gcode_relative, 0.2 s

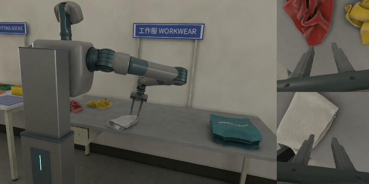R 450 -300 894, -5 18 -98, 23 -95 -19, 46. L 590 269 972, 0 0 -100, 82 -58 0, 46. Base. Camera -874 -691 1375, 94 26 -22, 28 -96 5

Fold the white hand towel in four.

T1 G91 G1 X-18.4 Y3.0 Z-2.0 A-1.3 B-0.4 C-4.8 S45.7
